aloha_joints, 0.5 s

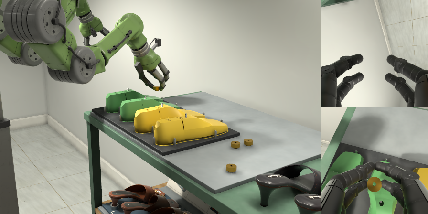R joints -16 -41 74 75 144 89 -102, 527 -110 126, 57 0 -82, 1 -100 1, 0, tips 18 -6 146, 18 7 146, -18 18 147, -18 -20 146. L joints 8 -2 42 91 138 122 96, 595 270 202, 53 7 -85, -71 58 -40, 39, tips 18 28 146, 18 -27 147, -18 -28 147, -18 28 146. Torso joints 791. Base. Camera -544 -1055 474, 72 63 -29, 66 -75 0
[0.140, -0.041, 0.742, 1.581, 2.409, 2.126, 1.672, 0.31, 0.018, 0.028, 0.146, 0.018, -0.027, 0.147, -0.018, -0.028, 0.147, -0.018, 0.028, 0.146, -0.279, -0.711, 1.291, 1.317, 2.522, 1.557, -1.772, 0.00, 0.018, -0.006, 0.146, 0.018, 0.007, 0.146, -0.018, 0.018, 0.147, -0.018, -0.020, 0.146, 0.791, 0.000, 0.000, 0.000]

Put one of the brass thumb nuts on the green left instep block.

[0.140, -0.041, 0.742, 1.581, 2.410, 2.126, 1.672, 0.32, 0.018, 0.028, 0.147, 0.018, -0.028, 0.147, -0.018, -0.028, 0.147, -0.018, 0.028, 0.147, -0.537, -0.701, 1.306, 1.327, 2.480, 1.608, -1.748, 0.00, 0.018, -0.004, 0.145, 0.018, 0.004, 0.145, -0.018, 0.014, 0.145, -0.018, -0.015, 0.145, 0.791, 0.000, 0.000, 0.000]
